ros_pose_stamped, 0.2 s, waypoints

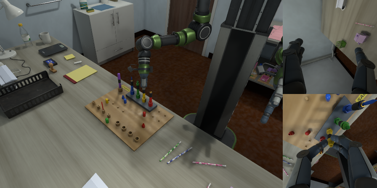R 401 -333 150, -4 -4 -100, -81 -59 5, 7, tips 0 -13 145, 12 10 146, -12 11 147. L 546 222 406, 86 0 -51, -51 0 -86, 126, tips 0 75 145, 12 -74 147, -12 -74 147. Base. Camera 1047 142 775, -60 -46 -65, -60 80 -1
right_pose: {position: {x: 0.4011, y: -0.3333, z: 0.1499}, orientation: {x: 0.890, y: -0.455, z: -0.010, w: 0.025}}
right_gripper: {position: 0.0069}
right_thumb: {thumb_x: 0.0000, thumb_y: -0.0130, thumb_z: 0.1452}
right_index: {index_x: 0.0115, index_y: 0.0105, index_z: 0.1464}
right_middle: {middle_x: -0.0115, middle_y: 0.0115, middle_z: 0.1465}
left_pose: {position: {x: 0.5456, y: 0.2223, z: 0.4056}, orientation: {x: -0.615, y: 0.614, z: -0.349, w: 0.349}}
left_gripper: {position: 0.1261}
left_thumb: {thumb_x: 0.0000, thumb_y: 0.0752, thumb_z: 0.1454}
left_index: {index_x: 0.0115, index_y: -0.0741, index_z: 0.1465}
left_middle: {middle_x: -0.0115, middle_y: -0.0741, middle_z: 0.1465}
base: {forward: 0.0000, left: 0.0000, turn_left: 0.000}

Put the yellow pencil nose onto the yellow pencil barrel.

right_pose: {position: {x: 0.4017, y: -0.3347, z: 0.1483}, orientation: {x: 0.784, y: -0.620, z: -0.015, w: 0.022}}
right_gripper: {position: 0.0000}
right_thumb: {thumb_x: 0.0000, thumb_y: -0.0073, thumb_z: 0.1430}
right_index: {index_x: 0.0115, index_y: 0.0043, index_z: 0.1441}
right_middle: {middle_x: -0.0115, middle_y: 0.0060, middle_z: 0.1446}
left_pose: {position: {x: 0.5456, y: 0.2222, z: 0.4057}, orientation: {x: -0.615, y: 0.615, z: -0.349, w: 0.350}}
base: {forward: 0.0002, left: 0.0000, turn_left: 0.000}
